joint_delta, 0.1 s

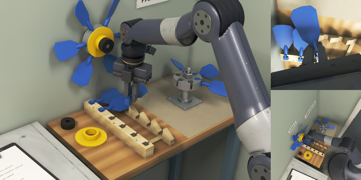R joints 13 47 64 0 69 61, 597 -124 78, 0 0 -100, -96 -27 0, 13. Torso joints 507. Base. Camera -160 814 831, 53 -67 -52, -76 -64 5

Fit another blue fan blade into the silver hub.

R554508462501524191487 B500500500
